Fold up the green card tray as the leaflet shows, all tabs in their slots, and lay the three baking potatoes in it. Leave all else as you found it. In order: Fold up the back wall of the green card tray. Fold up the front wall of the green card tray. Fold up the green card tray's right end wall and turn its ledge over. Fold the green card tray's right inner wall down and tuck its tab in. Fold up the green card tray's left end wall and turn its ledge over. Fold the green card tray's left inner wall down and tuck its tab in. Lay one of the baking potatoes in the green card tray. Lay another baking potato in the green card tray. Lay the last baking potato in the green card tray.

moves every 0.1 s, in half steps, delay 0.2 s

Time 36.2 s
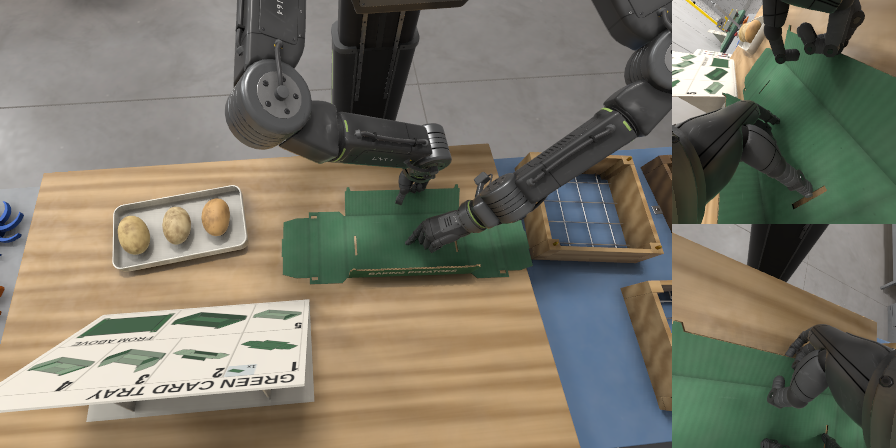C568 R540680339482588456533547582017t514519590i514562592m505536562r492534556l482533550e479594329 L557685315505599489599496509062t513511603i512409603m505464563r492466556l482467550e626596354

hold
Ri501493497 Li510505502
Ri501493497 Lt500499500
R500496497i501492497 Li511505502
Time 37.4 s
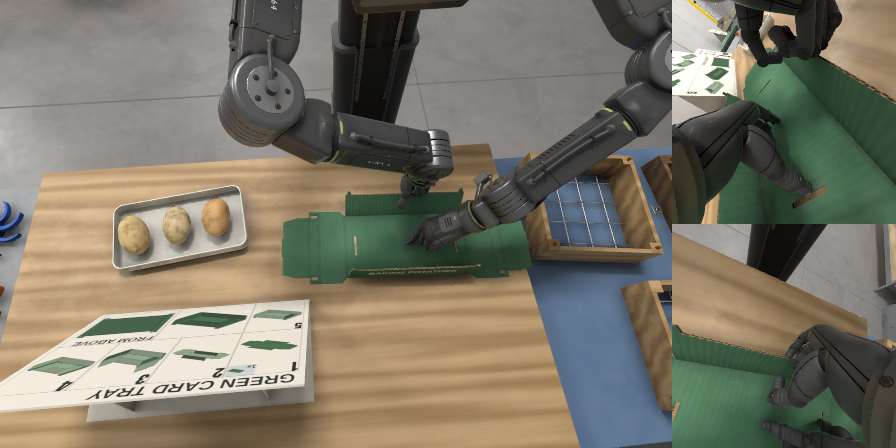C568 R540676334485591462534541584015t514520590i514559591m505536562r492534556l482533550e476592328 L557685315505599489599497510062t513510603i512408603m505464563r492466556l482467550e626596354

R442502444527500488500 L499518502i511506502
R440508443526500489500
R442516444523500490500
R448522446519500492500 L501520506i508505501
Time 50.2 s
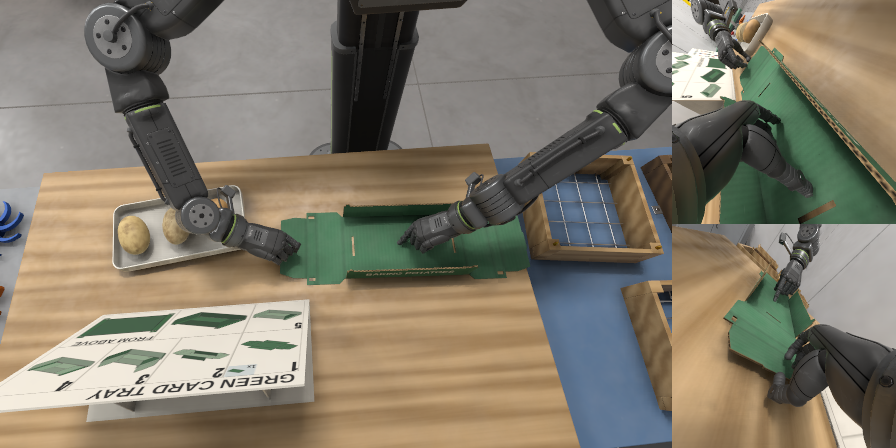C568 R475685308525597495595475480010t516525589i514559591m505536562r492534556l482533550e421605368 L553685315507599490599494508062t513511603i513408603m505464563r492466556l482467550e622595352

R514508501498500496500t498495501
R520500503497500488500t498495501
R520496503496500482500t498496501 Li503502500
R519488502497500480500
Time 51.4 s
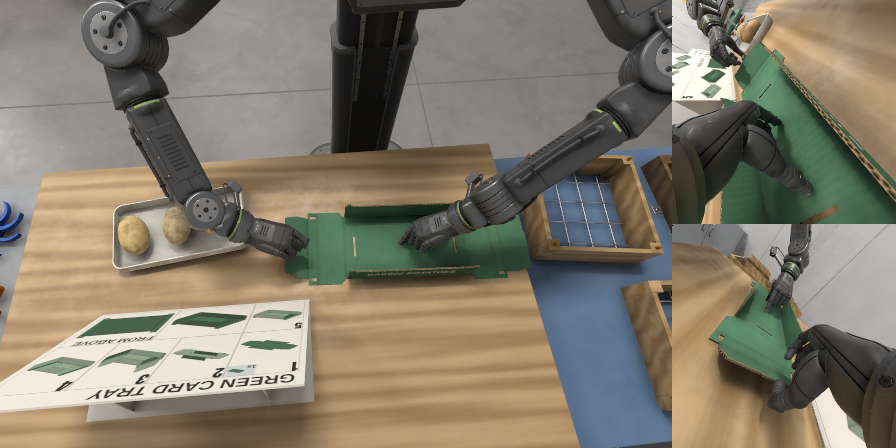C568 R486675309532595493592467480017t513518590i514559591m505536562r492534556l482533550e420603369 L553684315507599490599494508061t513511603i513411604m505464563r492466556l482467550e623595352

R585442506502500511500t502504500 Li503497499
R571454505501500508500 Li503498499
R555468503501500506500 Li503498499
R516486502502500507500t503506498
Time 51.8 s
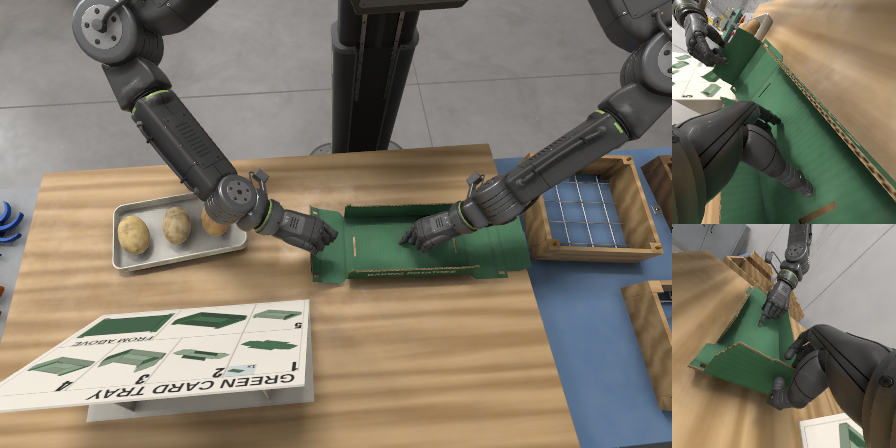C568 R498666309526596494594473480019t513517591i514559591m505538564r492534556l482533550e421599364 L553685315507599490599494508061t513511603i513410603m505464563r492466556l482467550e623595352

R477496500503500510500t503507498 Li503497498
R441502499503502512500t503508497
R418498496504502515500m500499499 Li503497498
R399488495504500518500
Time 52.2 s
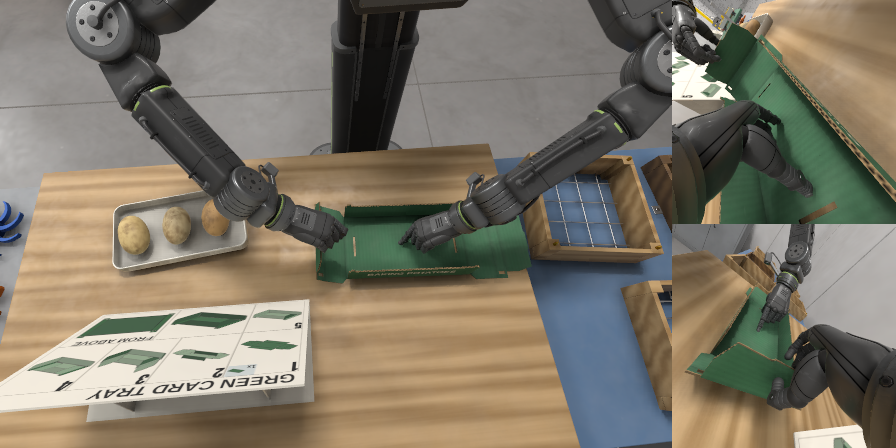C568 R497665309521598495595478480015t514520591i514559591m505537562r492534556l482533550e420597364 L553685315506599490600494508062t513511603i513410603m505464563r492466556l482467550e623595352

R389476495504500521500
R383474493506500522500t500501500
R385478494505500524500t499497501
R414486495504500518500t498495501
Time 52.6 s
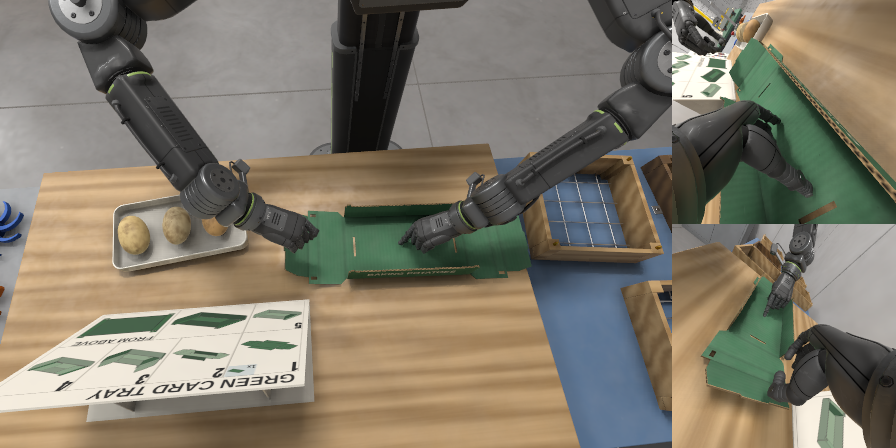C568 R477662308510600497597490479010t516525589i514559591m505536562r492534556l482533550e416591369 L553685315507599490599494508062t513511603i513409603m505464563r492466556l482467550e623595352

Rt498496501 Li504497498
Rt499497501
hold
R497500500502500501500
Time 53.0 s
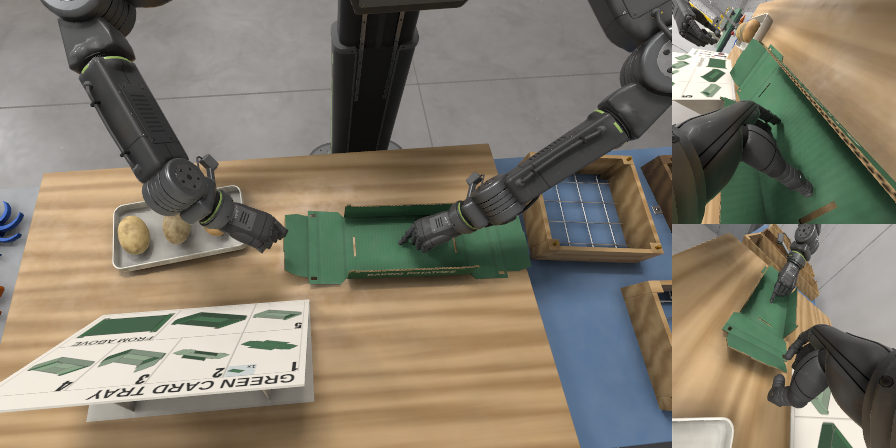C568 R469661308504600499598496479014t514520590i514559591m505536562r492534556l482533550e414588371 L553685315507599490599494508062t513511603i513409603m505464563r492466556l482467550e623595352

Li503496498
hold
R503504500500500497500
R512526501497500488500
R523550502495500474500e512528491
R530574503492500467500
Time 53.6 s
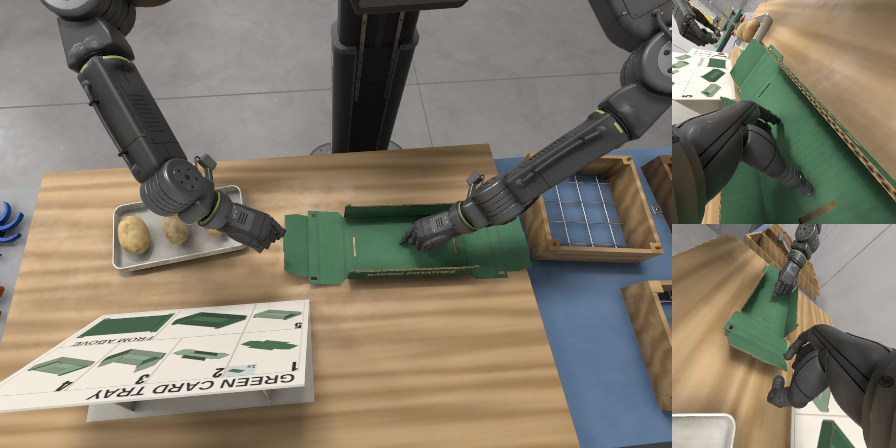C568 R469661308504600499598496479015t514520591i514559591m505536562r492534556l482533550e414589371 L553685315507599490599494508062t513511603i513409603m505464563r492466556l482467550e623595352

R533584502492500464500
R530582503492502467500
R528574503492502471500
R530552503494502478500
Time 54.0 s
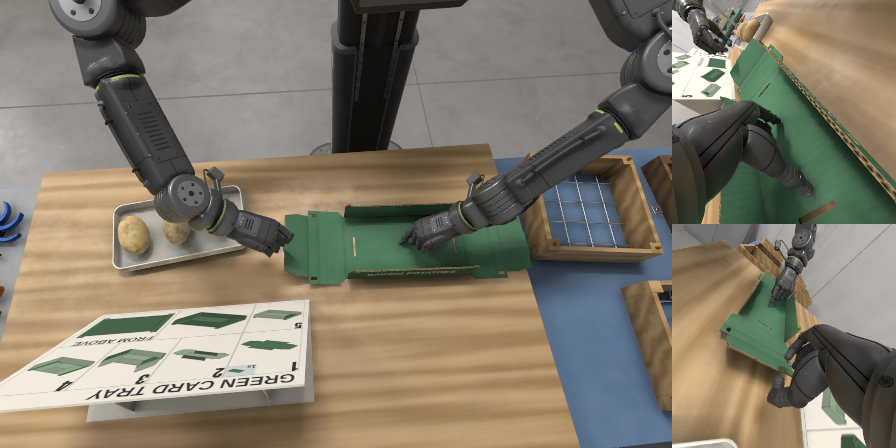C568 R474672308521598496596478480015t514520591i514559591m505536562r492534556l482533550e417597369 L553685315507599490599494508062t513511603i513409603m505464563r492466556l482467550e622595352

R533532502495500484500
R536510502
R539496501499500494500
R540478503500500500500
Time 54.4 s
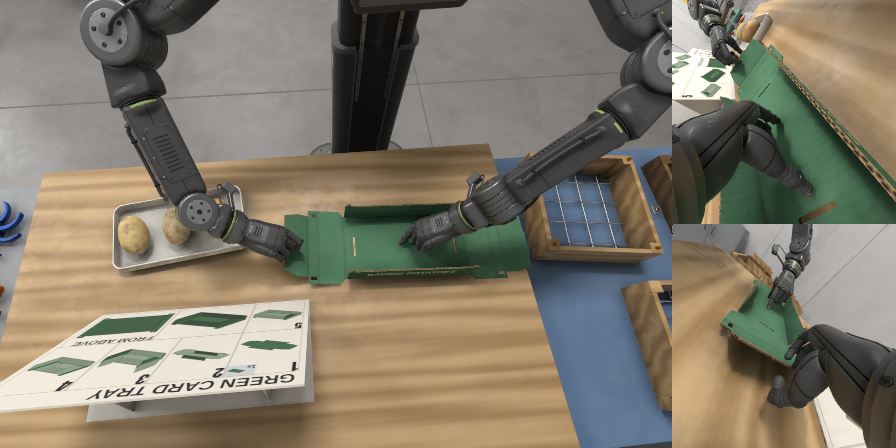C568 R480680309533594493592466481015t514520591i514559591m505536562r492534556l482533550e421605369 L553685315507599490599494508062t513511603i513409603m505464563r492466556l482467550e622595352

R543466502500500503500
R550454503501500506500
R560446503503500510500
R570444503503500510500
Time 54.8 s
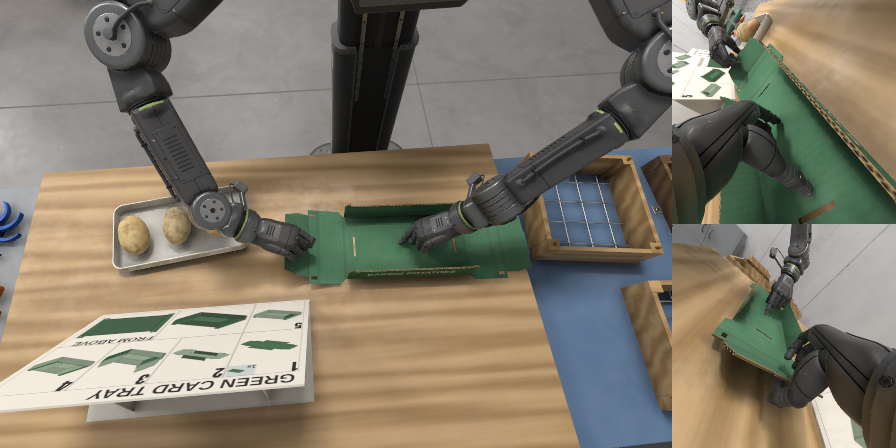C568 R487675309533594493592466481016t514519591i514559591m505536562r492534556l482533550e420603368 L553685315507599490599494508062t513511603i513409603m505464563r492466556l482467550e622595352

R576446505502500511500t500501500
R569456504501500508500
R555468503502500507500
R517484500504500508500
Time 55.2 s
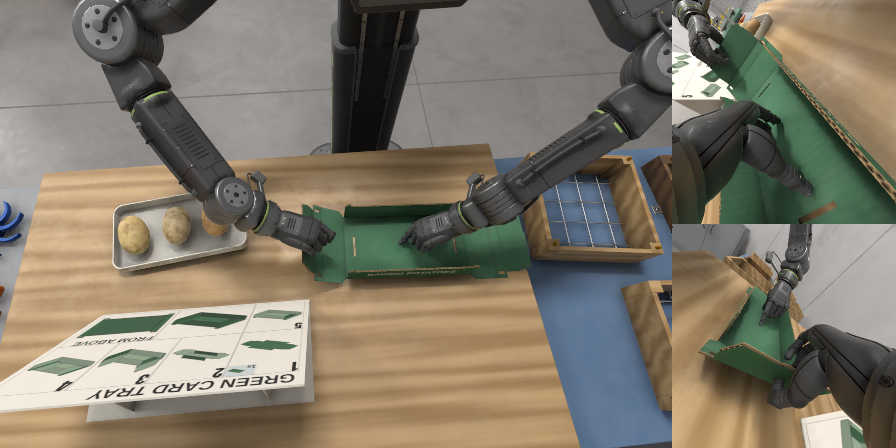C568 R497668309527596493594472480018t513517591i514559591m505536562r492534556l482533550e421598364 L553685315507599490599494508062t513511603i513409603m505464563r492466556l482467550e622595352

R476496499504502508500t502504498
R435498497503502512500t502505498 Li504496498
R411490496504502515500
R396476495504500518500
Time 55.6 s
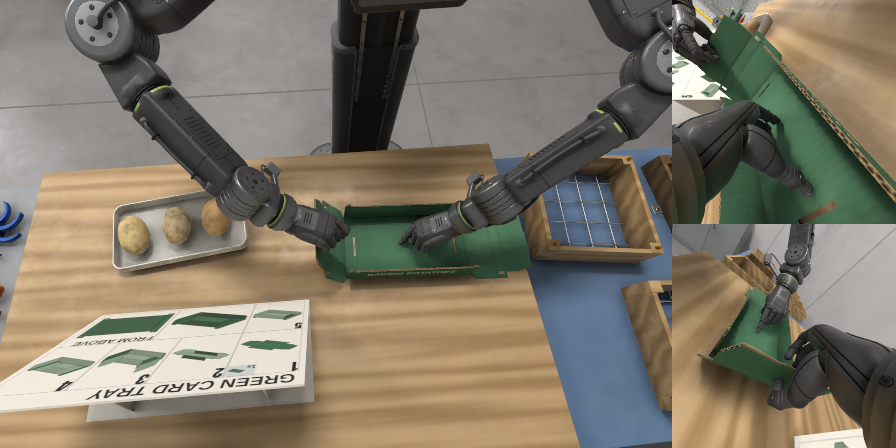C568 R497665309522598495595478480016t514519591i514559591m505536562r492534556l482533550e420596363 L553685315506599490600494508062t513511603i513408603m505464563r492466556l482467550e622595352

R391466496506500522500t500502499
R391466496506500522500t500501500
R396474495505500524500t499498500 Li503498499
R425484497504500518500t499498501
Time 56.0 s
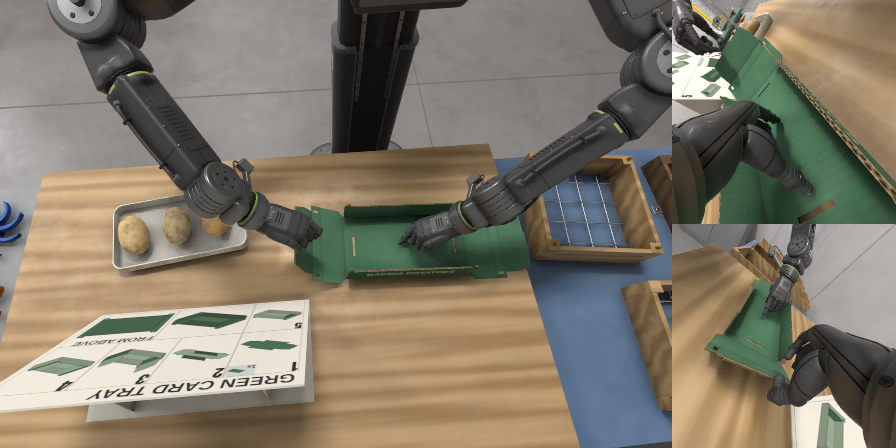C568 R482661309513599497597487479013t515522589i514559591m505536562r492534556l482533550e415589369 L553685315507599490599494508062t513511603i513408602m505464563r492466556l482467550e622595352

hold
Rt500499501 Li503499499
Li503499499
hold
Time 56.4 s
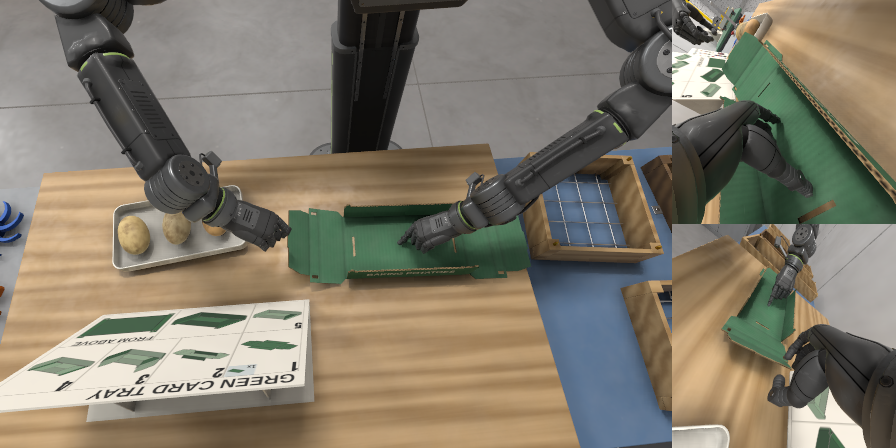C568 R470658308504600499598496479014t514520590i514559591m505536562r492534556l482533550e414587371 L553685315507599490599494508062t513511603i513408603m505464563r492466556l482467550e622595352

hold
Rt504503504i503495502m500495502r500496503l502497503 Li503499499
Rt511518503i504493503m500499506r500500507l501500506 Li503499499
Rt510522499i503499504m500504510r499502510l499502508 Li503499499
Rt509525495i501500503m499505511r499503510l498502509 Li503500499
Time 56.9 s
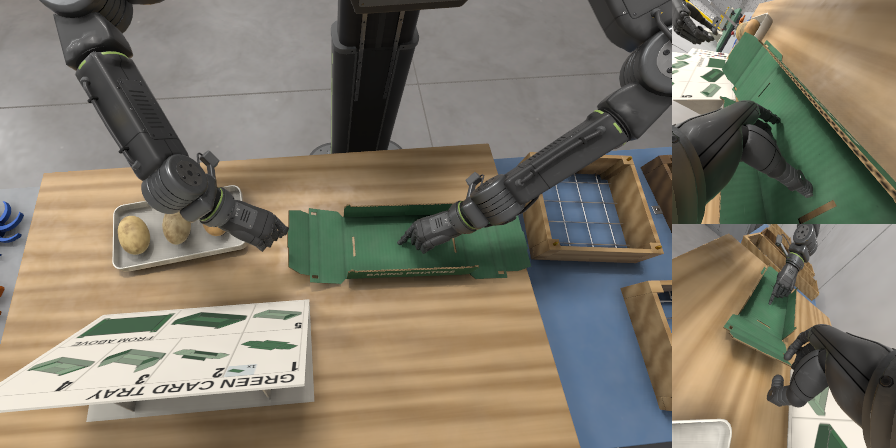C568 R470658308503600499598497479007t518524594i517555593m505533565r492531559l483531553e414587371 L553685315507599490599494508062t513511603i513408603m505464563r492466556l482467550e622595352

Rt507519495i500502504m499506510r499504510l498503509
Ri500502503m499507510r499506510l499504508
Rt504505500i500503503m500508510r500507510l500506508
Rt503501502i500504503m500509509r500508509l500507508
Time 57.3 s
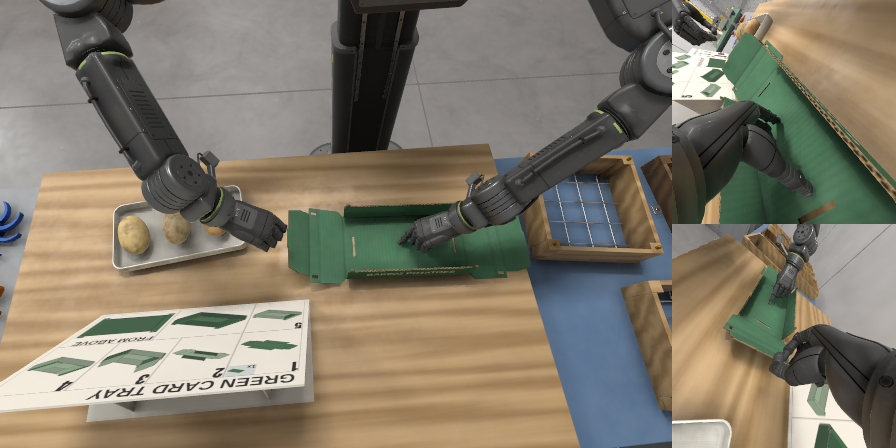C568 R470658308503600499598497479000t529550590i518556598m504541578r490537572l481535564e414587371 L553685315507599490599494508062t513511603i513408603m505464563r492466556l482467550e622595352

Rt503499503i500504503m500511508r500509509l500508507
Rt503498503i500504503m500512508r500510508l500509507 Li503500500
Rt503498503i500504503m500512507r500511507l500510506
Ri500505502m500513506r500512506l500508505
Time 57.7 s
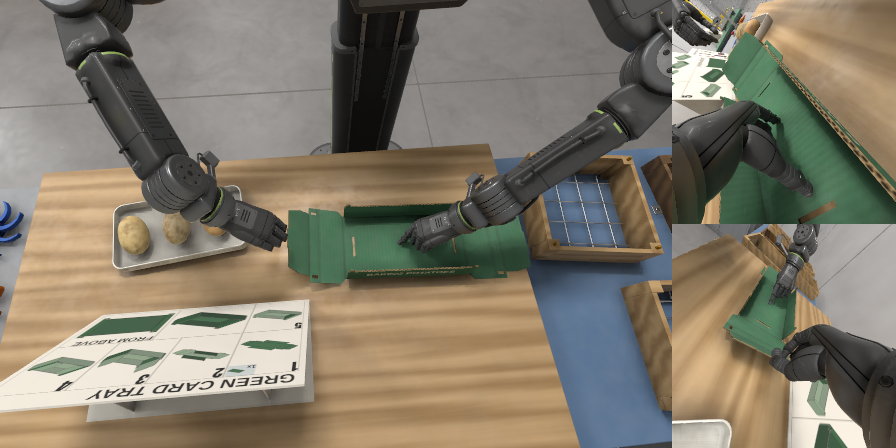C568 R470658308503600499598497479000t532550593i517562602m504554589r490547584l481544574e414587371 L553685315507599490599494508062t513511603i513409603m505464563r492466556l482467550e622595352

Rt503498502i500505502m500514505r500512506l500506504
Rt504498501i500506501m500511504r500509505l500504504
R497502500500498500500t504498501i499505502m499508503r500507504l500503503
R487506508501488498500t505499499i500505501m499506503r500505504l500503503
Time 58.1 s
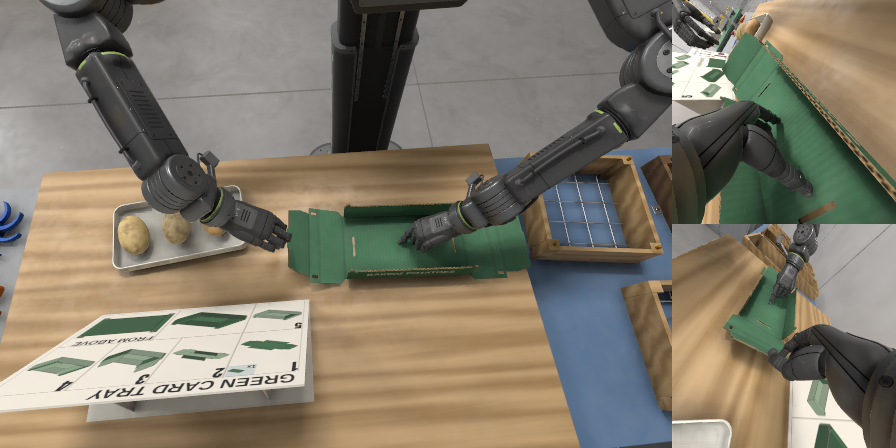C568 R470658308503600499598497479008t536548595i518568605m504570597r490561591l481553580e414587371 L553685315507599490599494508062t513511603i513409603m505464563r492466556l482467550e622595352

R475510514501474496500t505500499i500504501m500505503r500505503l500503503
R464514521499466494500t505500498i500506500m500505503r500504503l500503503
R460520520499464492500t505501498m500505503r500505503l500504503 Li503500500
R459544515500472487500t506501497i500505500m500505502r500504503l500504502
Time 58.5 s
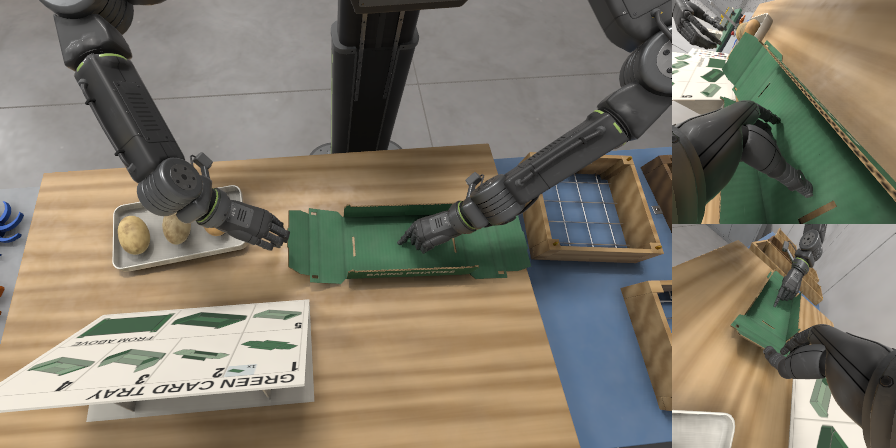C568 R467660310505600499599495489016t542547594i517574606m504577601r490568596l481557584e414587371 L553685315507599490599494508062t513511603i513409603m505464563r492466556l482467550e622595352

R461570509500484483500t506501498i500504501m500505502r500505503l500504502e515530484
R475586504500494483500t505501497i500503500m500505502r500505502l500504502
R492588501499498484500t506501497i500505499m500505502r500505502l499504502 Li503501500
R509576502500500487500t509502495i501508498m500505501r500505502l500505502
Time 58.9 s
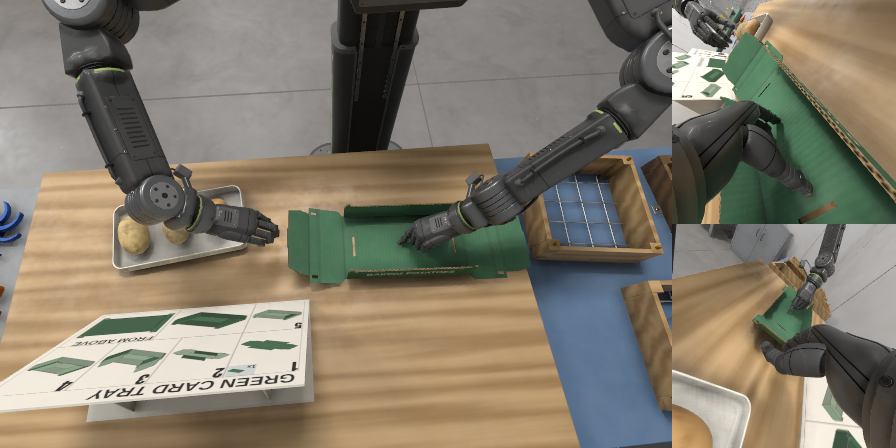C568 R461669312514599500599486501021t549548591i517581607m503584604r490574600l480562587e415592369 L553685315507599490599494508062t513511603i513409603m505464563r492466556l482467550e622595352

R526560502498500489500t511503493i501506499m500504501r499505502l501505501
R538538503500500490500t511504491i500504499r499506501l502505501
R545520503500500490500t510504490r500506501l502506500
R550502503500500490500t509504489r500506500l502506500
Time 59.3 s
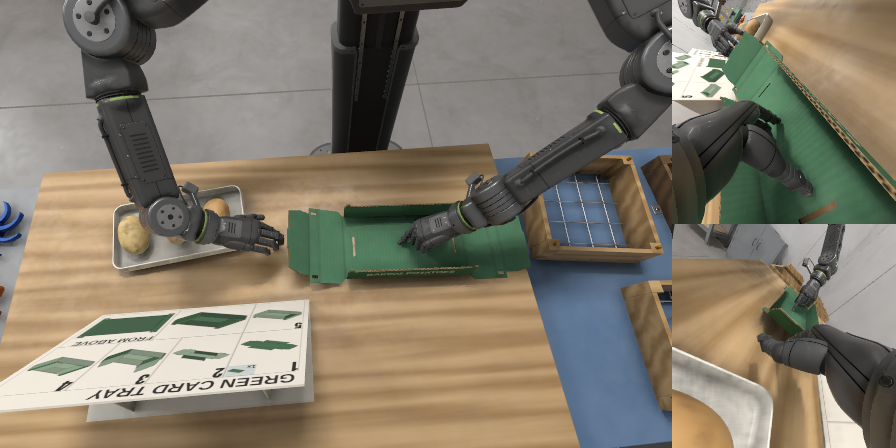C568 R465680312521598500598479502024t563552582i518588605m503589605r490582602l477570590e419599367 L553685315507599490599494508062t513511603i513409603m505464563r492466556l482467550e622595352

R552492504t508505489i500501500r500506500l502506500
R553482502t506505489r500505500l502506499 Li502500500
R553476502499500502500t505505490m500501500l501506499
R553468502500500510500t503504491l501507498
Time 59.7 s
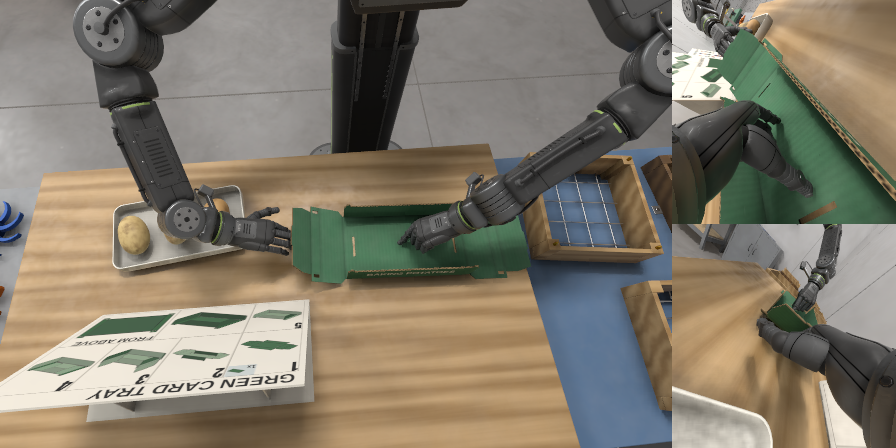C568 R472679312525597500597475502019t572557570i517589604m503589605r490588602l477577590e420600366 L553685315507599490599494508062t513511603i513409603m505464563r492466556l482467550e622595352

R553464502500500517500t503503493l501506498
R555460503500500520500t502503494m500501499l500507497
R555462503500500523500t501502495e502468477
R558464503499500524500t501502496 Li503500500
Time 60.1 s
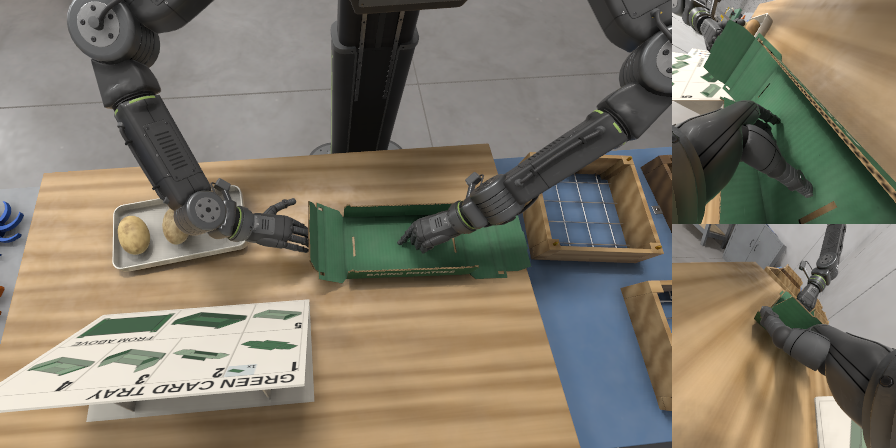C568 R481674313517598500598483502015t576562560i518589604m503589606r490590602l476585587e420597365 L553685315507599490599494508062t513511603i513409603m505464563r492466556l482467550e622595352

R559468501499500524500m500504499
R559472501499500524500t500501500m500505499
R556478502499500524500t499500501m500505499 Li503500500
R550484503499500522500m500504500 Li503500500
